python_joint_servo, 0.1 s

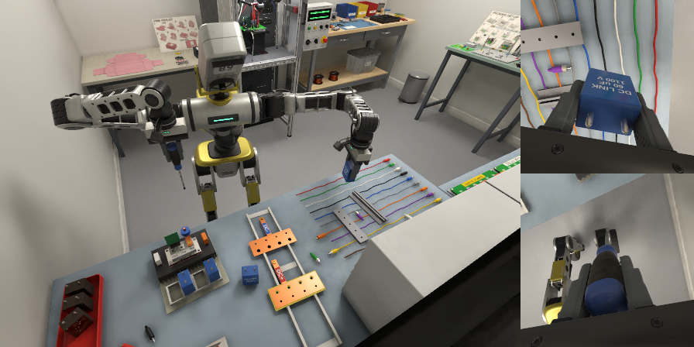R joints 132 51 -92 119 -51 103 -109, 299 -180 298, 0 0 -100, 3 -100 0, 29. L joints 107 83 -93 104 -85 103 -78, 370 430 168, 1 0 -100, -99 17 -1, 50. Torso joints 391. Base. Camera 955 -66 807, -70 18 -69, 24 97 0
right.servo_j([2.301, 0.889, -1.603, 2.085, -0.897, 1.797, -1.909])
right.gripper.move(0.029)
left.servo_j([1.862, 1.453, -1.619, 1.823, -1.477, 1.792, -1.361])
left.gripper.move(0.050)
torso.move(0.391)
base.move(0.000, 0.000, 0.000)

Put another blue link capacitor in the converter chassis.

right.servo_j([2.299, 0.890, -1.604, 2.083, -0.898, 1.797, -1.912])
right.gripper.move(0.000)
left.servo_j([1.862, 1.448, -1.619, 1.822, -1.477, 1.794, -1.358])
left.gripper.move(0.040)
base.move(0.020, -0.001, -0.067)
